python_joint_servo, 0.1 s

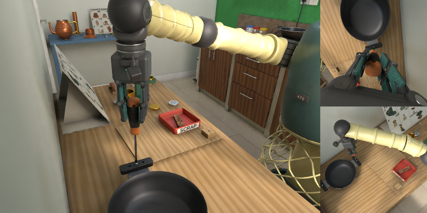R joints 105 2 93 44 97 104 -17, 940 79 248, 0 -2 -100, 86 -51 1, 31. Torso joints 482. Base. Camera 1088 576 531, -36 -81 -46, -92 40 0
arm.servo_j([1.829, 0.041, 1.627, 0.765, 1.692, 1.814, -0.292])
arm.gripper.move(0.031)
torso.move(0.482)
base.move(0.000, 0.000, 0.000)

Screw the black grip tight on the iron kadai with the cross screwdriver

arm.servo_j([1.829, 0.045, 1.627, 0.776, 1.688, 1.810, -0.386])
arm.gripper.move(0.021)
